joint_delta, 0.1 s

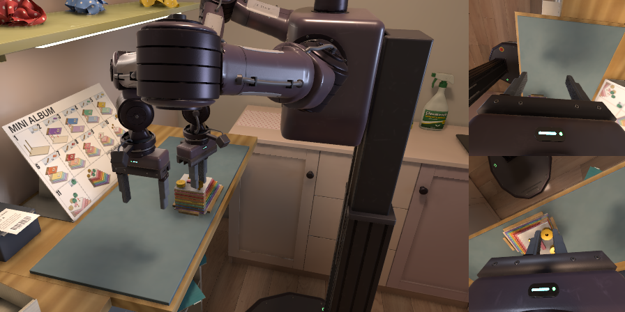R joints 109 -7 -118 103 -57 12 -141, 344 80 113, 0 0 -100, 34 94 0, 23. L joints 118 61 -124 121 -76 7 56, 402 270 167, 0 0 -100, 100 -2 0, 80. Torso joints 794. Base. Camera 68 868 615, 20 -87 -46, -97 -23 2

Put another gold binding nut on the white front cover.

R496499496499503496499488 B500500500
